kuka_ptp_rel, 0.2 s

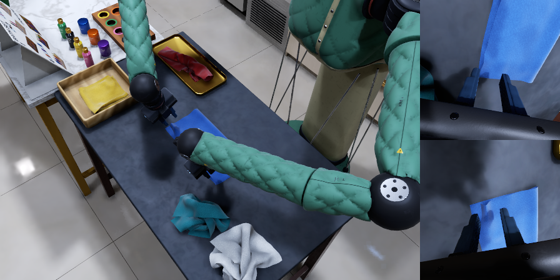R joints 84 33 -106 101 -82 82 146, 676 -86 57, -33 -4 -94, -93 -16 34, 31. L joints 81 44 -102 107 95 -80 -20, 659 170 57, -31 -4 -95, -94 -14 31, 31. Torso joints 725. Base. Camera 992 712 1104, -30 -50 -81, -86 51 0

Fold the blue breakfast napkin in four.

R: PTP_REL {A1 0.99, A2 1.42, A3 0.44, A4 2.59, A5 -3.67, A6 -2.03, A7 -3.72}
L: PTP_REL {A1 1.70, A2 -0.12, A3 -0.55, A4 3.25, A5 -4.38, A6 1.63, A7 8.59}
L: GRIP(34.4)
SET_torso({t1 1.0})
